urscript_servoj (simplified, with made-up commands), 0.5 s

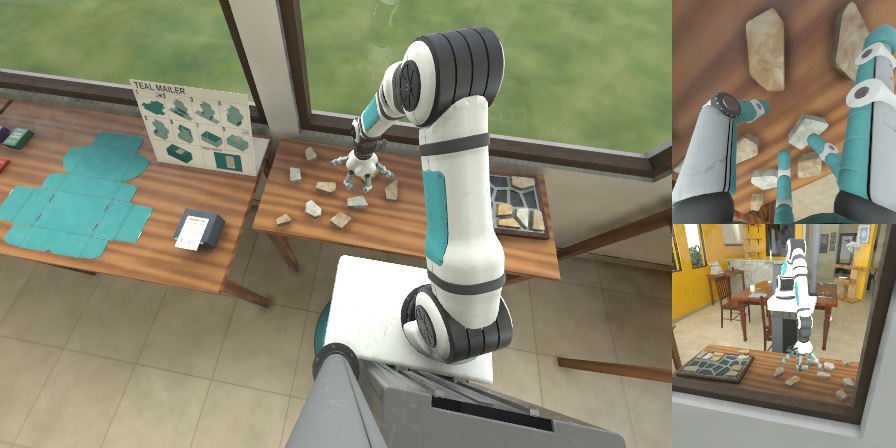R joints -23 45 105 0 30 -153, 530 204 79, 0 -1 -100, -100 6 0, 64, tips 0 -40 146, 111 -36 131, 23 32 147, -23 32 147, -113 -36 129. Torso joints 753. Base. Camera 0 198 894, 38 7 -92, 17 -98 0
servoj([-0.4093, 0.7808, 1.8395, -0.0085, 0.5239, -2.6677])
rq_move(152)
set_thumb([0.000, -0.040, 0.146])
set_index([0.111, -0.036, 0.131])
set_middle([0.023, 0.032, 0.147])
set_ring([-0.023, 0.032, 0.147])
set_little([-0.113, -0.036, 0.129])
set_torso([0.753])
set_base([0.000, 0.000, 0.0000])

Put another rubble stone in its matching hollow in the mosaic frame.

servoj([-0.6015, 0.8979, 1.6740, 0.0077, 0.5701, -2.7645])
set_thumb([0.000, -0.040, 0.147])
set_index([0.113, -0.037, 0.129])
set_base([0.000, 0.000, 0.0005])
